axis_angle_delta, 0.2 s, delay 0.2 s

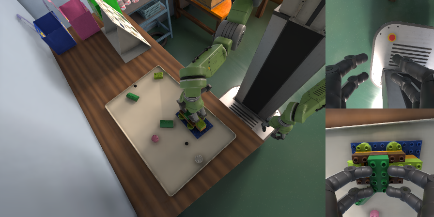R 441 -93 836, 3 -2 -100, 6 100 -2, 21, tips 19 -18 130, 18 19 131, -18 17 130, -18 -19 130. L 125 192 559, 0 0 -100, 11 -99 0, 40, tips 18 28 146, 18 -28 146, -18 -28 146, -18 28 146. Base. Camera 640 134 1516, -16 -43 -89, -76 62 -17

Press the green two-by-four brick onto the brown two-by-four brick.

right position: 0.0 0.0 -0.4; rotation: 0.30 0.65 0.70 0.1; gripper: 0.7; thumb: 0.0 0.4 -0.2; index: 0.0 -0.9 -0.4; middle: 0.0 -0.5 -0.2; ring: 0.0 0.7 -0.3
left gripper: 4.0; thumb: 0.0 0.0 0.0; index: 0.0 -0.1 0.0; middle: 0.0 -0.1 0.0; ring: 0.0 0.1 0.0
base: 0.0 0.0 0.0
